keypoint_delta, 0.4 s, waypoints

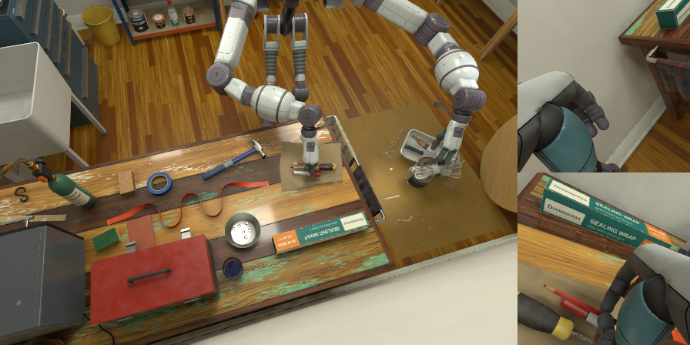R 235 1133 596, 4 100 0, -7 0 -100, 0, tips 25 46 133, 28 67 135, 9 56 80. L 791 1071 626, 0 100 -2, 14 2 99, 50, tips 21 -23 153, 30 -93 154, 6 -93 155. Base. Camera 1192, 0 90 44, 100 0 0

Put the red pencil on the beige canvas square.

R494521500513498503512498494t501507497i501492496m500500499 L500500500t500500500i500501500m500501500 B500500500
